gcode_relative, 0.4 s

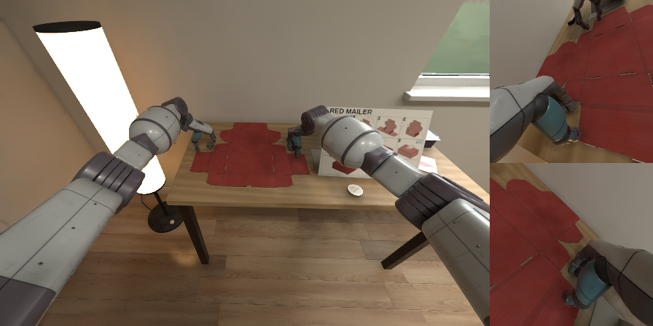R 956 -250 805, -10 -8 -99, 98 17 -11, 43, tips 22 26 153, 30 89 155, 6 90 155. L 985 212 805, -2 12 -99, -55 83 11, 43, tips 21 -26 154, 30 -89 155, 6 -90 155. Base. Head 0 43. Camera 213 0 1411, 73 0 -68, 0 -100 0

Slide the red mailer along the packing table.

T1 G91 G1 X-18.8 Y10.8 Z-0.6 A0.0 B0.0 C0.0 S44.2
T2 G91 G1 X-8.3 Y-5.7 Z0.2 A0.0 B0.0 C0.0 S44.0
